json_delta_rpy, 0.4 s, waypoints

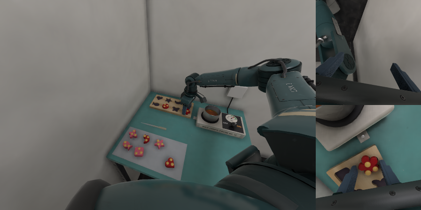R 482 -425 830, -1 0 -100, -44 90 0, 52. L 42 291 546, 58 -4 -81, 51 79 33, 110. Base. Head -27 43. Camera 104 -37 1341, 66 -33 -68, -45 -89 0

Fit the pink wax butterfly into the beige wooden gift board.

{"right": {"position": {"x": 0.2, "y": 1.6, "z": 5.6}}, "base": {"forward": 0.0, "left": 0.1, "turn_left": 0.0}, "head": {"pan": 0.1, "tilt": -0.2}}
